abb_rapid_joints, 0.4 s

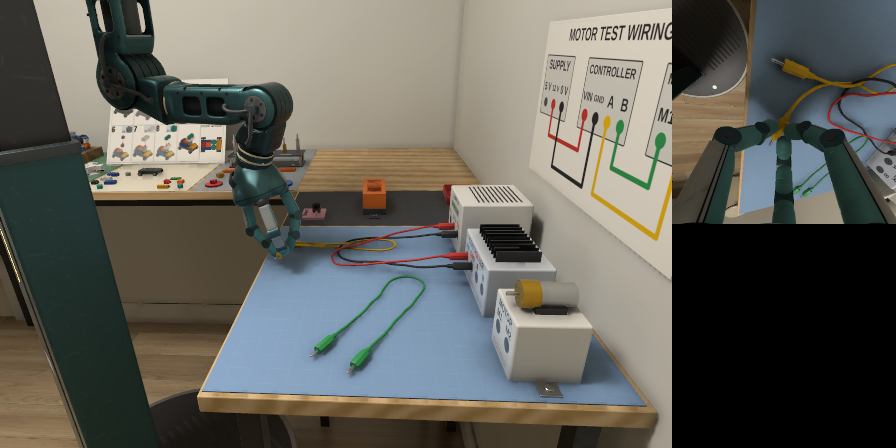R joints 65 -10 100 1 -111 0, 182 -218 37, 14 -28 -95, 39 -87 32, 8, tips 0 -18 153, 8 4 150, -9 5 149. Torso joints 826. Base. Camera -211 -781 364, 63 68 -39, 72 -69 -3
MoveAbsJ [65.4,-10.2,99.7,0.6,-111.1,0.3], vmax, fine, tool0;
g_MoveTo 7.8;
Set_thumb [0.0,-17.5,153.4];
Set_index [7.7,4.4,150.1];
Set_middle [-8.9,5.1,149.4];
Set_torso [825.9];
Set_base [0.0,0.0,0.0];

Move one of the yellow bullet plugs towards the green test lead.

MoveAbsJ [62.7,-8.3,97.3,-15.6,-109.0,-19.3], vmax, fine, tool0;
g_MoveTo 0.0;
Set_thumb [0.0,-7.5,148.3];
Set_index [2.6,1.5,147.2];
Set_middle [-4.6,2.9,146.9];
